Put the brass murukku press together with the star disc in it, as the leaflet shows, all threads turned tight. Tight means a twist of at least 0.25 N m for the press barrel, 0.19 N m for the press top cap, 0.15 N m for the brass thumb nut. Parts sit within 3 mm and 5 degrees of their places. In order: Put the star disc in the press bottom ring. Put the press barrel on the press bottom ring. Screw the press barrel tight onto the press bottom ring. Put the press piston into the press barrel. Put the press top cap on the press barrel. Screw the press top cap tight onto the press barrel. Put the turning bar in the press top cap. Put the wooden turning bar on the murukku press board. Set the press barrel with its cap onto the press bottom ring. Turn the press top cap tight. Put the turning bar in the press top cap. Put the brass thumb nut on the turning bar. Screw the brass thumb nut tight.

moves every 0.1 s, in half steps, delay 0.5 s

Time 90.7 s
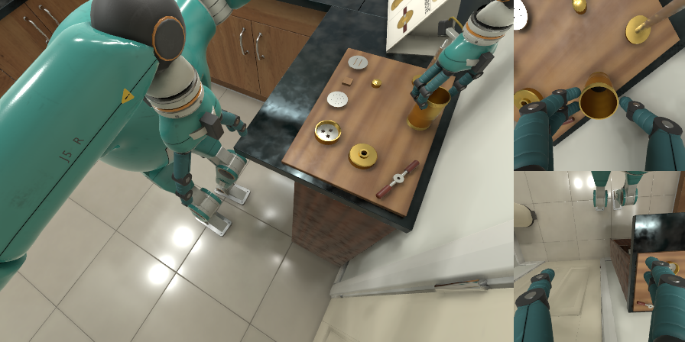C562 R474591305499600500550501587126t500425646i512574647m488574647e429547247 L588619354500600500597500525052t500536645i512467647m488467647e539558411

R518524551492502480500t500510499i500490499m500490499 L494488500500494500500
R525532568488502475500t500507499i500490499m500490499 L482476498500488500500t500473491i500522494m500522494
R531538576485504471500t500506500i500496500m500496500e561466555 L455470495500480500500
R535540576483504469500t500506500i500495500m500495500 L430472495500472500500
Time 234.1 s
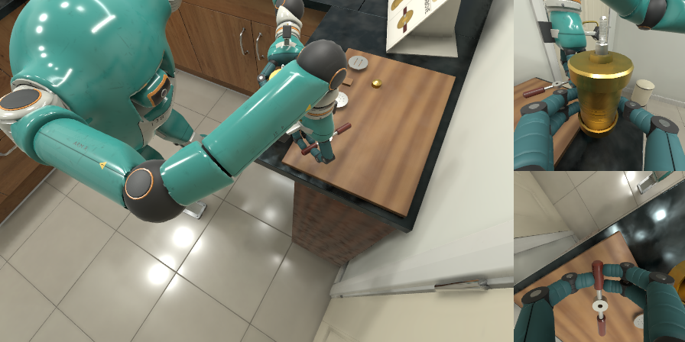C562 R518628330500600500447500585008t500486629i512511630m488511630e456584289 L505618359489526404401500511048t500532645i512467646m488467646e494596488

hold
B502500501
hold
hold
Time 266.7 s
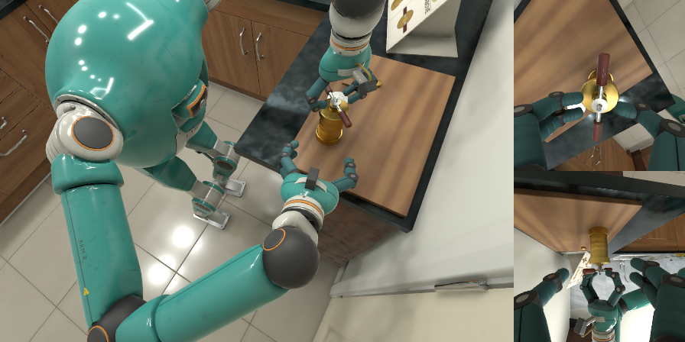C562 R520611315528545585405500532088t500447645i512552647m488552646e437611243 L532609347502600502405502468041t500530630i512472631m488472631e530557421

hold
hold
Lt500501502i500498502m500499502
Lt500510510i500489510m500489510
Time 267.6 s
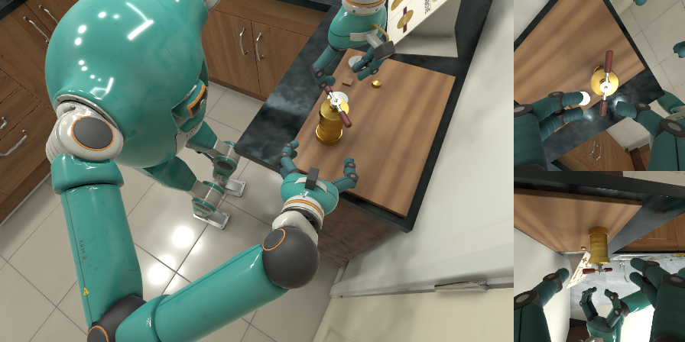C562 R520611315528545585405500532088t500447645i512552647m488552646e437611243 L534598350500600500405500468046t500532633i512469634m488469634e529554423

Lt500504499i500494499m500494499
Lt500502499
L503496503500498500500t500492500i500509500m500509500
L509488510500492500500t500488500i500512500m500511500
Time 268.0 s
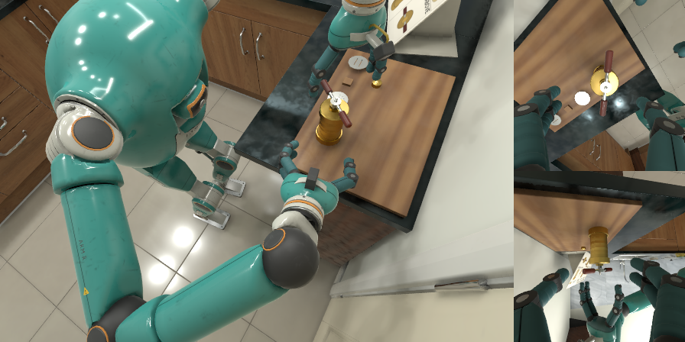C562 R520611315528545585405500532088t500447645i512552647m488552646e437611243 L534598350500600500405500468121t500571647i512432648m488432648e529554423

L524488523498486499500t500489500i500511500m500511500e497490522
L542500544500480500500t500492499i500510499m500510499
L556512560500476500500t500494499i500511499m500510499
L564524567500474500500t500494500i500511500m500511500
L564528567500474500500t500494500i500512500m500512500
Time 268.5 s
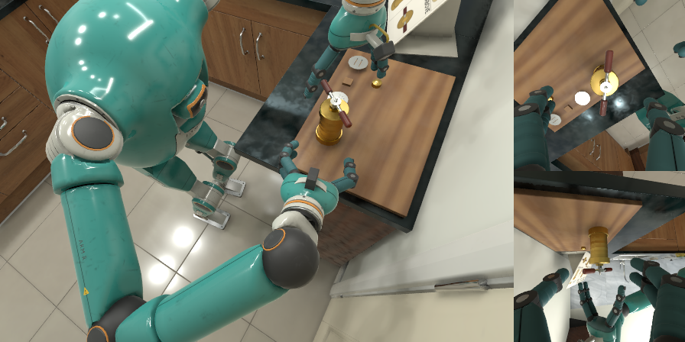C562 R520611315528545585405500532088t500447645i512552647m488552646e437611243 L534597350500600500406500467121t500570646i512432647m488432647e529553424

L564530567500474500500t500493500i500513500m500512500
L564534567500474500500t500492500i500512500m500512500
L562542566500474500500t500492500i500505500m500505500e499518544
L556552558500474500500t500491500i500505500m500505500e497516539
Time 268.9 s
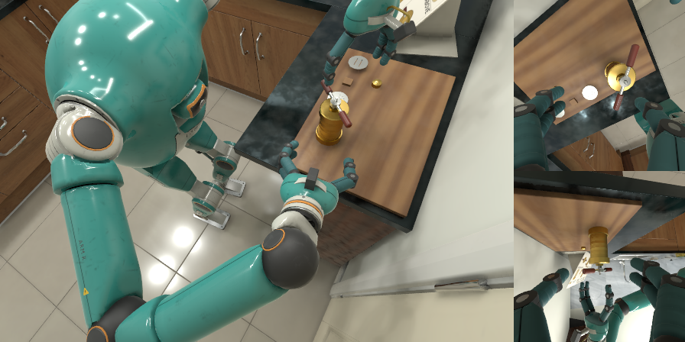C562 R520611315528545585405500532088t500447645i512552647m488552646e437612243 L544598360500600500412500453096t500559646i512446646m488445647e529555434

L550564551500472500500t500491500m500504500e502526532
L537574540500472500500t500491500e503532528
L523574525501476498500t500499500i500504500m500504500
L512564513501482498500t500498500i500501500m500501500
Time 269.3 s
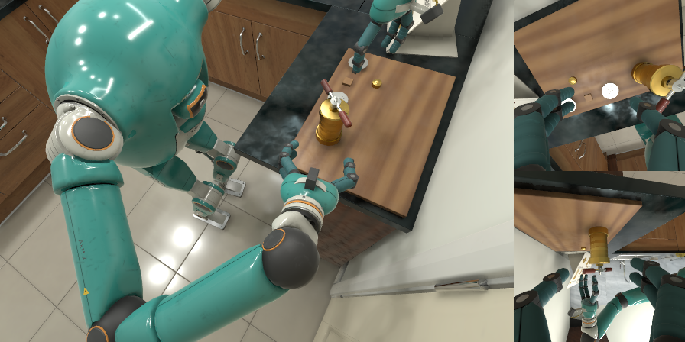C562 R520611315528545585405500532088t500447645i512552647m488552646e437611243 L557605375500600500423500436074t500551646i512460647m488459647e529560445

L505546504500486500500t500498500i500502500m500502500
L502528501500492500500t500493499i500503499m500504499
Lt500498500i500499500m500499500
hold
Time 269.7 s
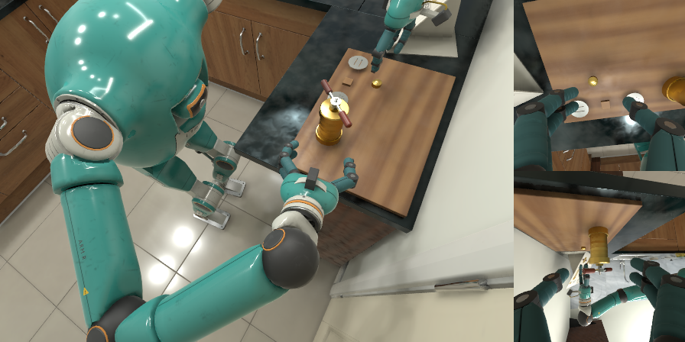C562 R520611315528545585405500532088t500447645i512552647m488552646e437612243 L567619385500600500438500422060t500540646i512463647m488463647e530566450

hold
hold
L500508500t500496500i500504500m500504500
L500518500t500495500i500505500m500505500
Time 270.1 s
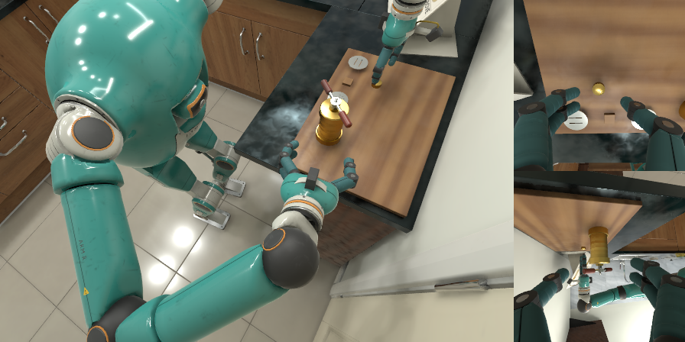C562 R520611315528545585405500532088t500447645i512552647m488552646e437611243 L568628386500600500445500417054t500537645i512466646m488466646e530569451

L500526500t500495500i500505500m500505500
L501528498t500495500i500505500m500505500
L501528498t500495500i500505500m500505500
L500526500t500494500i500505500m500505500
L500524500t500494500i500505500m500505500
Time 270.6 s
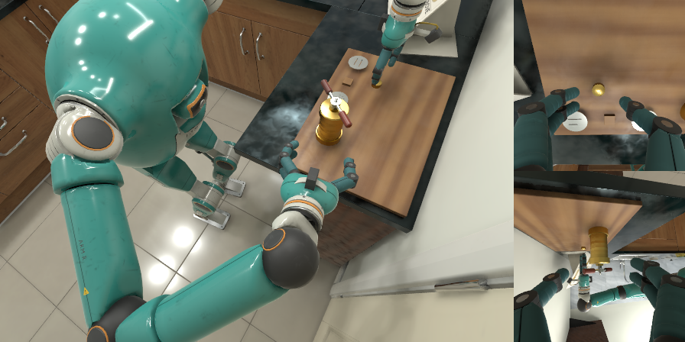C562 R520611315528545585405500532088t500447645i512552647m488552646e437611243 L568629386500600500445500417054t500536646i512465647m488465647e530569451

L500518500t500494500i500505500m500505500
L500510500t500494500i500505500m500505500
Lt500494500i500505500m500505500
Lt500494500i500505500m500505500
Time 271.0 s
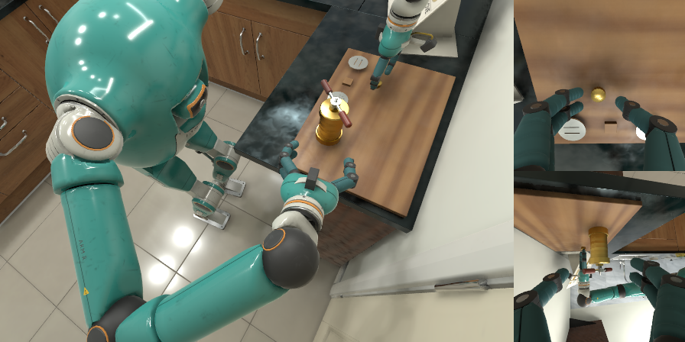C562 R520611315528545585405500532088t500447645i512552647m488552646e437611243 L568635386500600500445500417042t500530646i512471647m488471647e531572451

Lt500494500i500505500m500505500
Lt500494500i500505500m500505500
Lt500493499i500505500m500505500
Lt500493499i500505500m500505500
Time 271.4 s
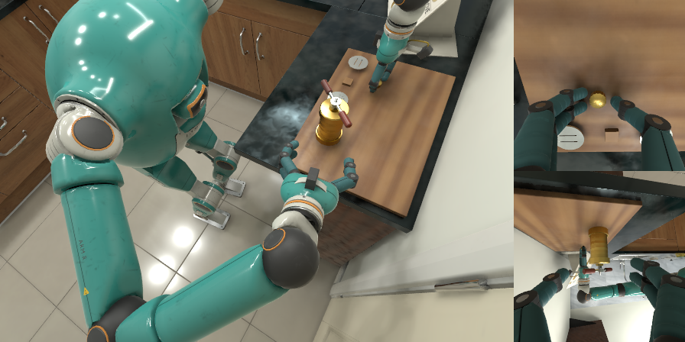C562 R520611315528545585405500532088t500447645i512552647m488552646e437611243 L568638386500600500445500417030t500524646i512477647m488476647e531573451

Lt500496498i500502499m500502499
Lt500490496i500506497m500506497
L500500500t500485494i500510496m500510496
L500496500500498500500t500483493i500512496m500512496
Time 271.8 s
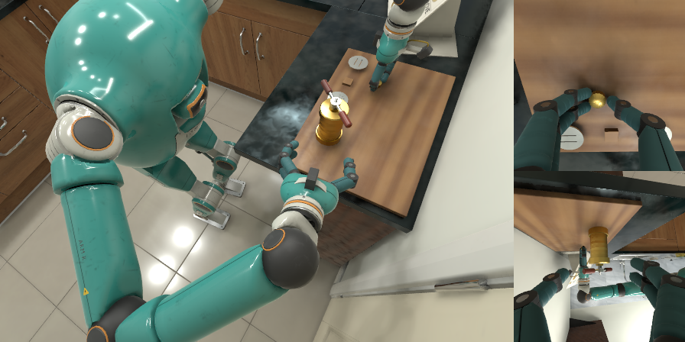C562 R520611315528545585405500532088t500447645i512552647m488552646e437611243 L568638386500600500445500417020t500519646i512482647m488482647e531573451

L500480500500494500500t500484493
L499464497500488500500
L491446490500478500500m500512496e494468494
L481432481500470500500t500486494e493462489
L470428471500466500500
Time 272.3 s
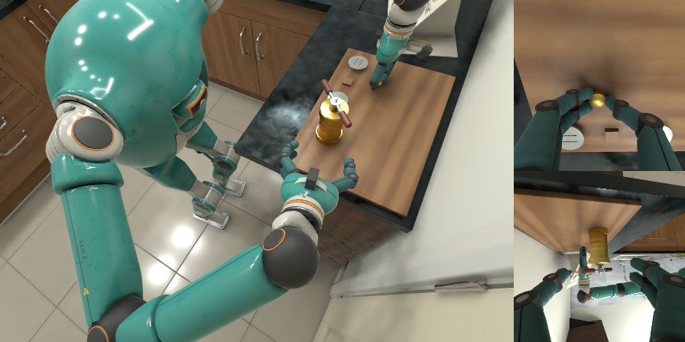C562 R520611315528545585405500532088t500447645i512552647m488552646e437612243 L568638386500600500445500416015t500516646i512483646m488483646e531573451

L461436461500466500500
L453444452500464500500
L445448445500464500500
L439452439500464500500
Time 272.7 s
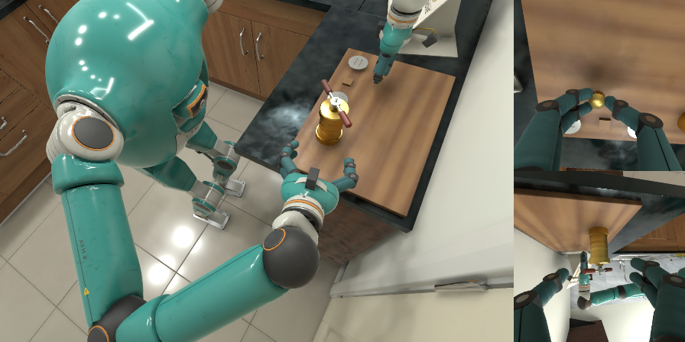C562 R520611315528545585405500532088t500447645i512552647m488552646e437611243 L566627384500600500459500409015t500515645i512483647m488483647e530567450

L436456435500464500500
L436458435499464502500e492464449
L434456435499462502500
L438460436500462500500
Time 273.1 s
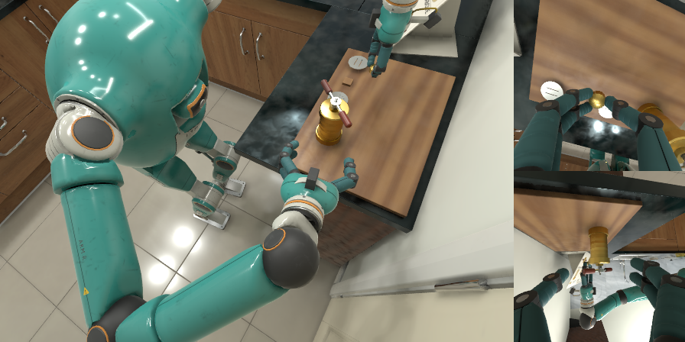C562 R520611315528545585405500532088t500447645i512552647m488552646e437611243 L556614374500600500484500401015t500515645i512483647m488483647e530561444

L439466439500464500500
L446476447500466500500
L456486455498470499500
L472500471497478501500
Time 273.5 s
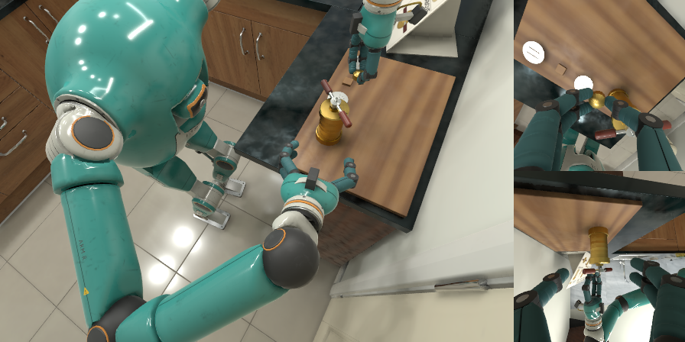C562 R520611315528545585405500532088t500447645i512552647m488552646e437611243 L542605360500600500512500401015t500515645i512483647m488483647e528553433

L486510487499486502500
L495510496500492500500
hold
L500500500
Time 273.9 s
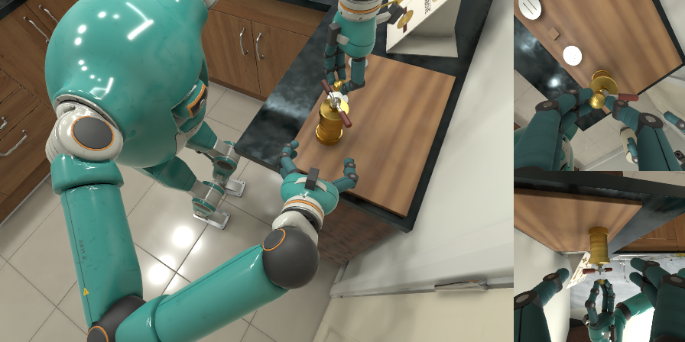C562 R520611315528545585405500532088t500447645i512552647m488552646e437611243 L531599348501600500536500407015t500515645i512483647m488483647e526548422

hold
L502502501
L512508502
L520514505
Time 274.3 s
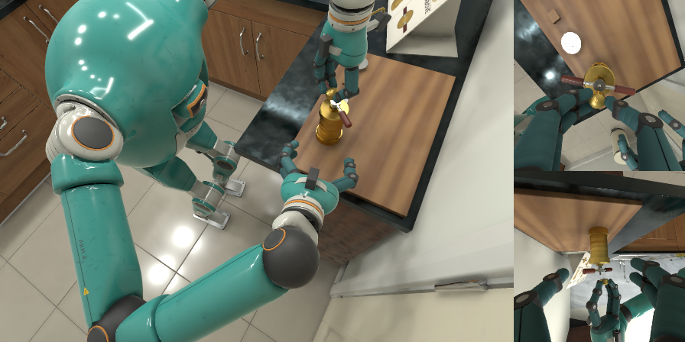C562 R520611315528545585405500532088t500447645i512552647m488552646e437611243 L529601346500600500543500410015t500515645i512483647m488483647e526548421

L515516505
L506516502i500513495
L502514501
L500512500
hold
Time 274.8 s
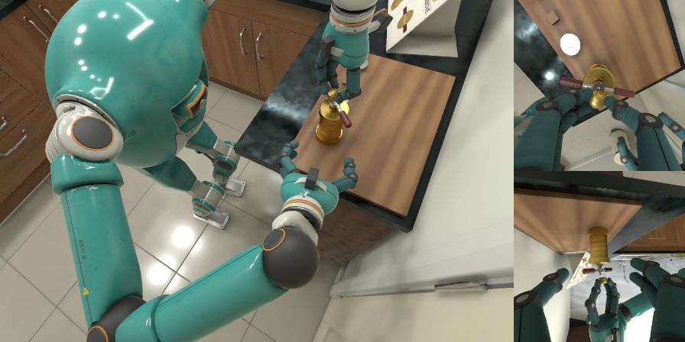C562 R520611315528545585405500532088t500447645i512552647m488552646e437611243 L531602346500600500543500410015t500515645i512483647m488483647e526549421

hold
L498506499500542500500t500485494m500513495e503504499
L498506499500586500500t500484493i500513495
L498506499500602500500i500514495
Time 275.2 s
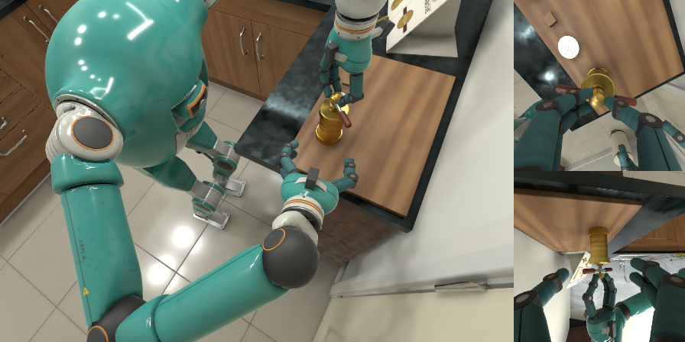C562 R520611315528545585405500532088t500447645i512552647m488552646e437611243 L532605347500600500543500410015t500516645i512483646m488483646e527551422

L498506499502604501500
L498504499503606499500e507516498
L498504499500604500500
L497506501500604500500
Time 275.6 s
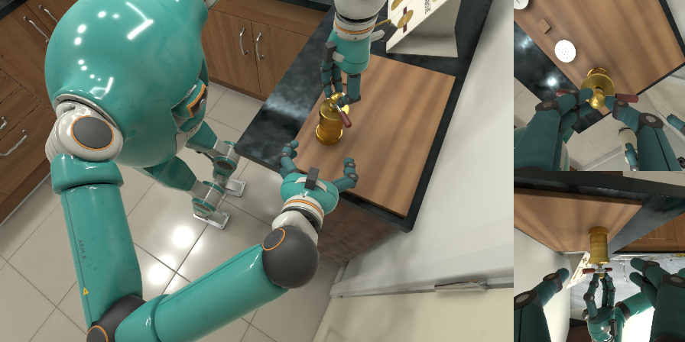C562 R520611315528545585405500532088t500447645i512552647m488552646e437611243 L531605347501600500514500401015t500516645i512483646m488484646e528552422

L499504502500606500500
L499504502502606501500e505514498
L500504500502604501500
L499504502502606501500
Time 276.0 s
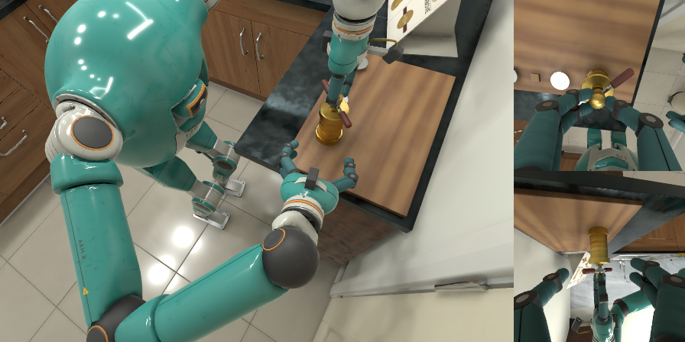C562 R520611315528545585405500532088t500447645i512552647m488552646e437611243 L531605347501600500441500419015t500516645i512483646m488484646e529556422

L499506502500606500500
L500504500500604500500
L502504501503606499500e503510497
L502504501503606499500
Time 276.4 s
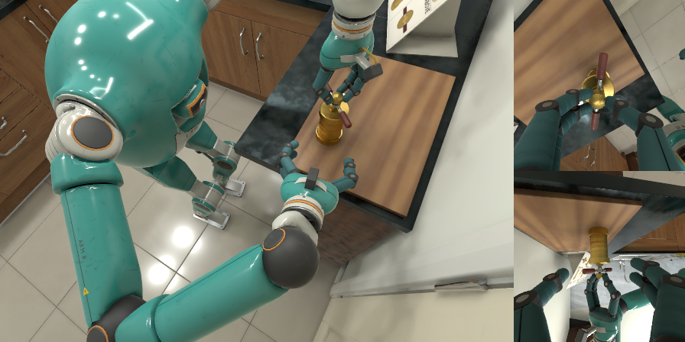C562 R520611315528545585405500532088t500447645i512552647m488552646e437612243 L531605347500600500401500483015t500516645i512483646m488484646e531559422

L502504501502604501500
L502506501502606501500
L503504499500598500500
L500504500500562500500
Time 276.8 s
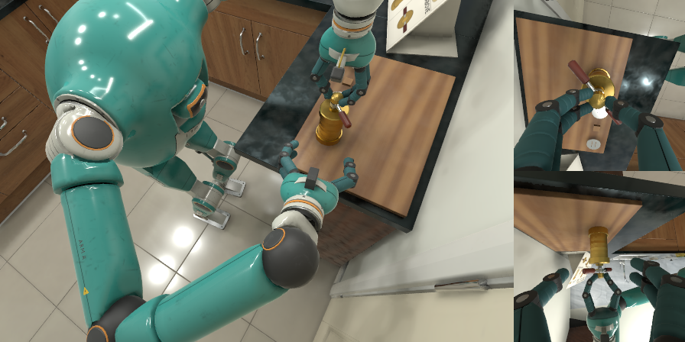C562 R520611316528545585405500532088t500447645i512552647m488552646e437611243 L531605348500600500418500557015t500516645i512484646m488484646e532563421

hold
hold
hold
L501502498500498500500t500492497i500507498m500506498
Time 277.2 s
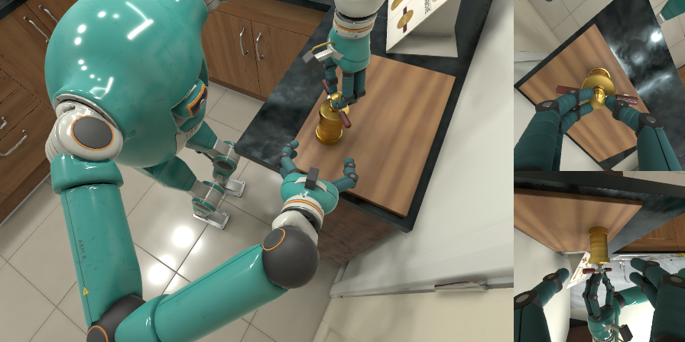C562 R520611315528545585405500532088t500447645i512552647m488552646e437611243 L531605348500600500479500598015t500516645i512484646m488484646e533566421

L501500498500494500500t500501500i500501500m500501500
L498496499500492500500t500501500i500499500m500498500
L498494499500486500500t500502500i500497500m500497500
L498494499500452500500t500503500i500496500m500496500e496484501
L499494497500416500500
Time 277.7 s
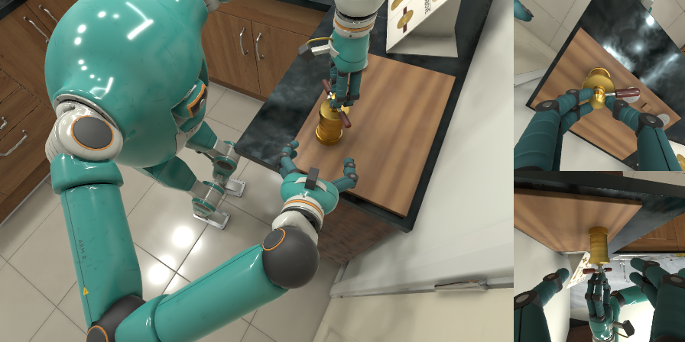C562 R520611315528545585405500532088t500447645i512552647m488552646e437611243 L531605348500600500489500599015t500516645i512483646m488484646e533567421

R500500500 L498498499500400500500i500499500
L500500500500396500500t500502500i500499500
L501500498500396500500e494482506
L501500498498396499500
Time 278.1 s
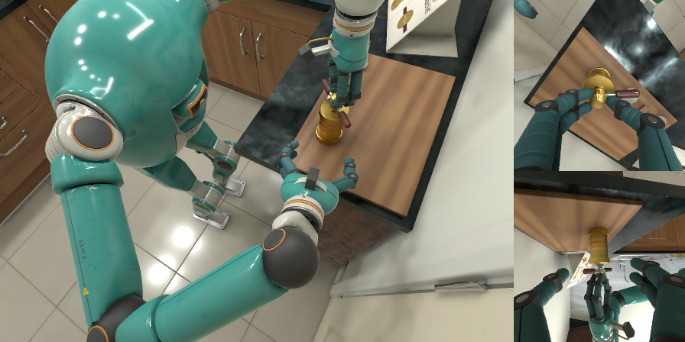C562 R520611315528545585405500532088t500447645i512552647m488552646e437611243 L531605348500600500478500597020t500519646i512481646m488481646e533565421

L499500497498396499500m500499500
L499500497497394501500
L501500498499394502500e493480502
L502500501500394500500
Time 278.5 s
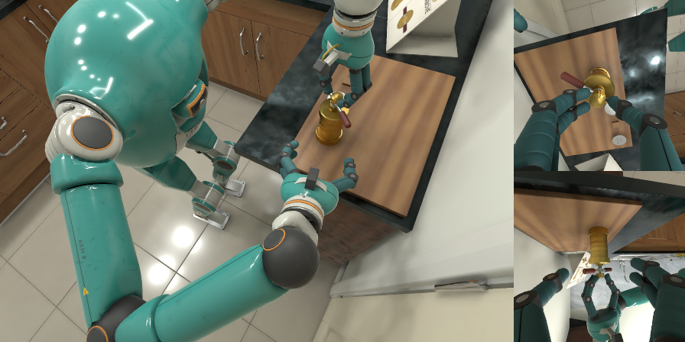C562 R520611315528545585405500532088t500447645i512552647m488552646e437611243 L531604348500600500417500556025t500522646i512479646m488479646e532561421

L500500500500396500500
L500502500499396502500
L501500498500396500500e491480501
L503500499500396500500
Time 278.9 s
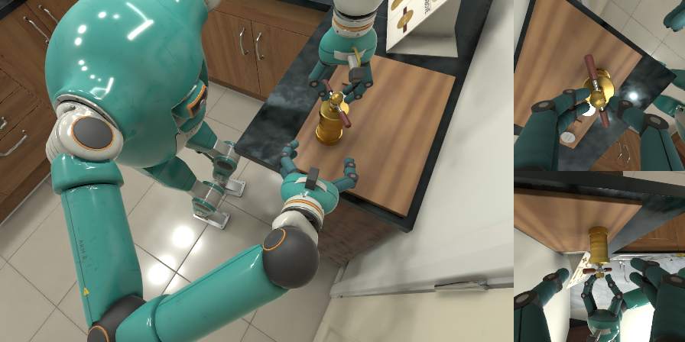C562 R520611315528545585405500532088t500447645i512552647m488552646e437611243 L531604347500600500402500482026t500522646i512479646m488479646e530558421

L500498500498394499500
L502500501498394499500
L502500501500396500500e489478502
L500500500499396502500
